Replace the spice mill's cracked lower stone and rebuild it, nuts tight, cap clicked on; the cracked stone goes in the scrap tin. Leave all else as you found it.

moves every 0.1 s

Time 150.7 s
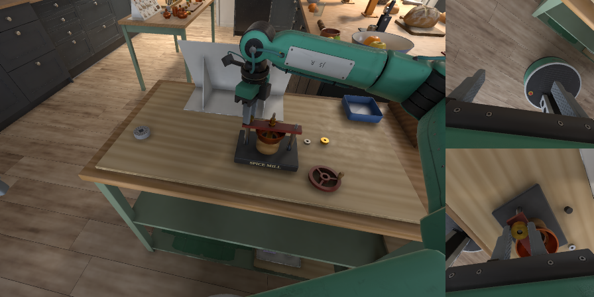C546 R519599377500600500552500585026e605553342 L377590305500600499598500521110e339556223

R501498499500444500500
R501498499500444500500
R501498499500444500500
R501498499500444500500
R501498499500443500500e498500501
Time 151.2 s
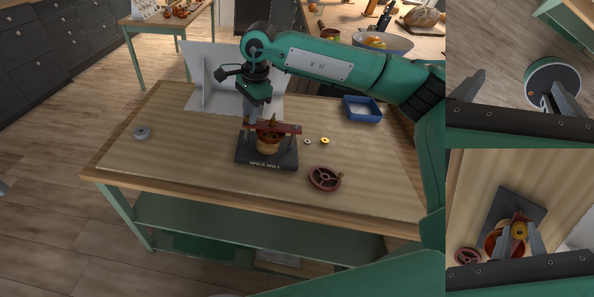C546 R519599377500600500455500589026e605555342 L377590305500600499598500521110e339556223

R501497499500443500500
R501497499500444500500
R501497499500444500500
R501497499500444500500
R501497499500444500500e498499501
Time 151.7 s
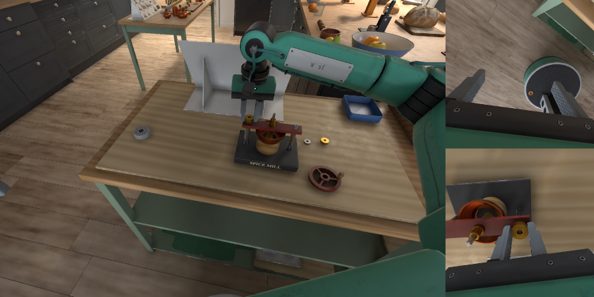C546 R519599377500600500400500497026e605556342 L377590305500600499598500521110e339556223

R501497499500443500500
R501497499500445500500
R501497499500455500500
R501499499500468500500
R501500500500482500500
